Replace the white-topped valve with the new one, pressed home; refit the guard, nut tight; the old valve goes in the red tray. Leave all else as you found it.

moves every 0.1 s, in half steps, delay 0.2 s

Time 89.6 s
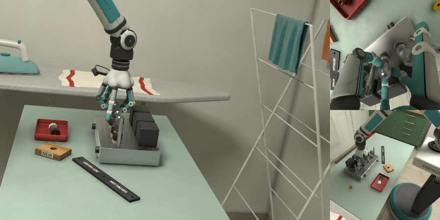C517 R472625636500600500598500518027t500477633i599468640m512517633r488517633l401468641e414492590

R499498498t500494500i503499498m504505500r496505500l497499498
Rt500496500i507498494m504505500r495506500l494498496
Rr497504500
Rm501501500r499501500l491497492
Ri510496491l492497493
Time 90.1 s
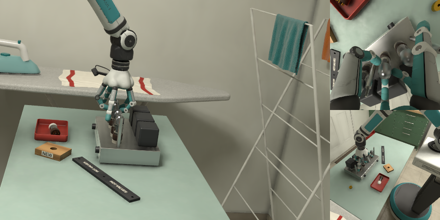C517 R472625636500600500598500518036t500473632i602467638m515521632r485521632l399467639e414492590

hold
Rl496498496
Rl496499497
Rt500499500i503500498m501501500r499501500
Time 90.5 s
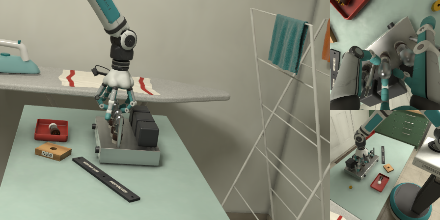C517 R472625636500600500598500518039t500472632i608465634m516522632r484522632l393465635e414492590

R497486497t500495501i503500498m503504501r497504501
R497470497t500494502i504499496m503505502r497505502l496499497
R498450496i502499498l496499496
R499436498i502499497l496499496
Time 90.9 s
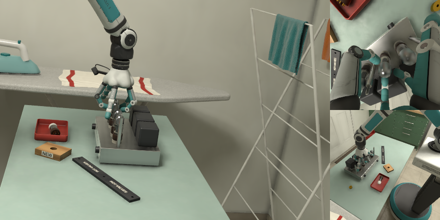C517 R472623636500600500598500518044t500470633i611464631m518524633r482524633l391465633e413492590

R500438489500498500500
R499448478
R500458456500496500500i502499498
R503466435500492500500i502499498
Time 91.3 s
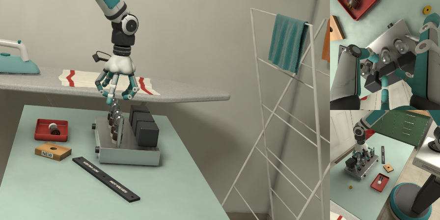C517 R472611635500600501598499519050t500466634i610464632m519527634r481527634l387464629e409486586

R505472414500488500500
R505474404500484500500i504499496
R503478400500482500500
R504482397498482501500
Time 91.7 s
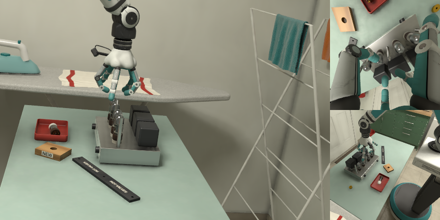C517 R473604620501600501597499525050t500466634i610464632m519527634r481527634l387464629e406479578

R504490397498482501500
R505496399498482501500i503499497
R505506399497482499500
R505516399499482498500i504499496
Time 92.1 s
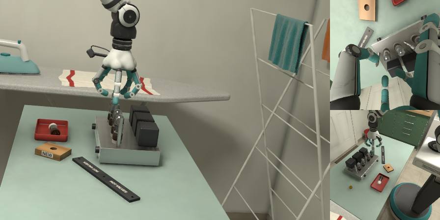C517 R474602599500600501592500539050t500466634i610464632m519527634r481527634l387464629e403473568

R504534406500482500500
R502550413498482501500
R503564424497482499500
R503572433499482498500
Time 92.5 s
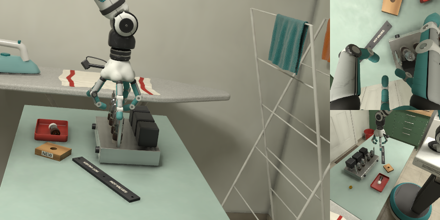C517 R475607578500600501586499551050t500466634i611464631m519527634r481527634l387464629e405472560

R502580442500484500500
R500586452500486500500
R500580467499490498500
R499572483499494498500i503499497
